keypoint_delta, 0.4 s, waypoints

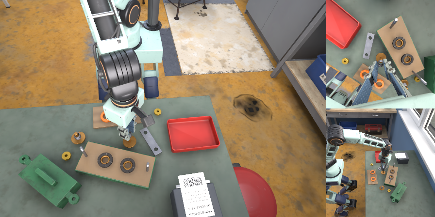R -58 578 285, 0 100 0, -46 0 -89, 20. Base. Camera 660, 7 84 54, 100 -9 0

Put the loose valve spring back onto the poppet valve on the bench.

R501501498495500491504500509 B500500500
